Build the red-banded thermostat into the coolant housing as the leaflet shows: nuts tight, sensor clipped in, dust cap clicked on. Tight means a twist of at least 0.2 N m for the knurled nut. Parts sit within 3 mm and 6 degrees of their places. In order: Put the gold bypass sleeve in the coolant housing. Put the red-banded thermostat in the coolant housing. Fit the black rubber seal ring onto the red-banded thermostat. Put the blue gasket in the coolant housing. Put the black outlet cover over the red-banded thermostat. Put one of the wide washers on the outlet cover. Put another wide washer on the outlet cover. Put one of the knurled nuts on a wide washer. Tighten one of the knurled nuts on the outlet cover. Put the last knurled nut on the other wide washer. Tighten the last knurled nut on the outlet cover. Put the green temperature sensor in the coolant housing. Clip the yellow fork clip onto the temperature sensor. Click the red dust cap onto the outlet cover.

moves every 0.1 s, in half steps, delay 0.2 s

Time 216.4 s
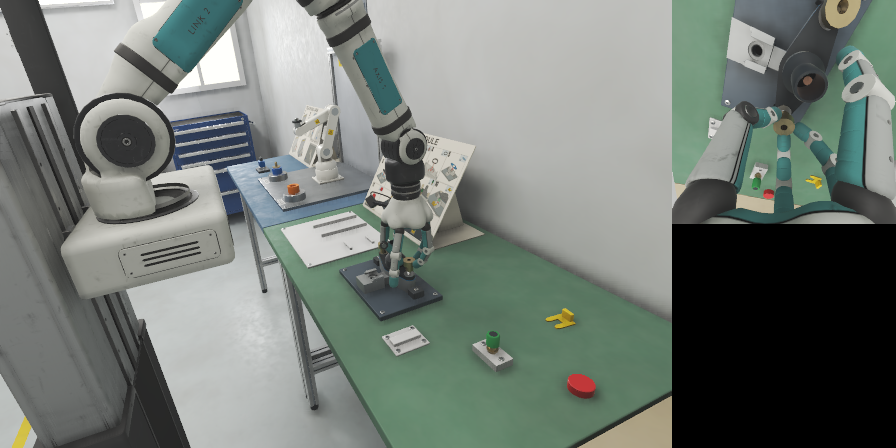C524 R529609438500600500598500482022t500482647i589471645m512516646r489515646l411471645e482458415

R500500497
R500498497
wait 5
Rt500506497m498497498r502497498
Rt500501500m500499500r500499500
Rt500499500m500501500r500501500
Rm500501500r499501500
Rt500499500m500501500
Rm501501500r499501500
Rt500496499i502499499m503504500r497504500l498499499
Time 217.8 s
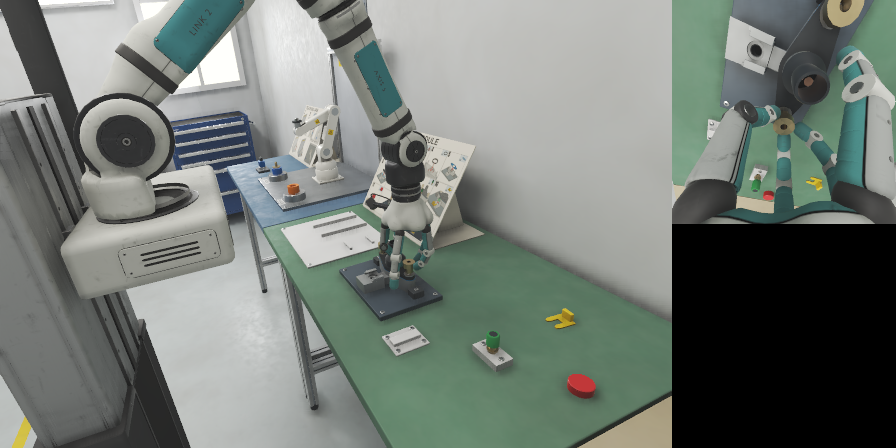C524 R529609438500600500598500482025t500479648i589471645m512517647r488516646l411471645e482458415

Rt500491499i511496494m505506500r495507500l488496493
Rt500490499i513496492m505507500r495508500l482494489
Rt500494500i516495490r497505501l483495488
Rl489497492
R498498499i508497494r499501500
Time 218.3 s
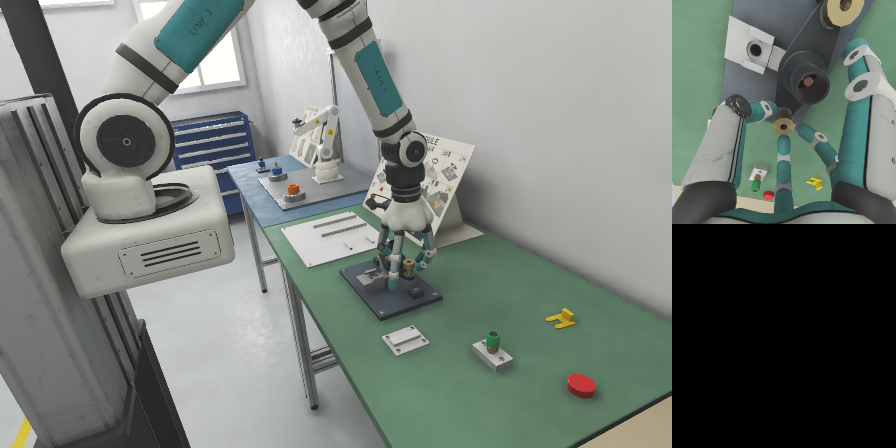C524 R529609438500600500598500482042t500470647i599468639m517523647r483523646l397466638e482458415

Ri507498495l494498494
Rl496499496
R497498497t500501500l496499496
Rl498499498
